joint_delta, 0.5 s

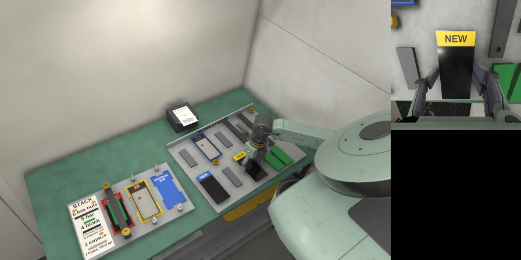R joints 94 94 -83 135 -82 92 40, 529 -146 29, 1 0 -100, 4 -100 0, 73. Torso joints 588. Base. Camera 62 479 1021, 56 -39 -73, -53 -84 4

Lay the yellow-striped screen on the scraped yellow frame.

R498513528495528511501495 B500500500
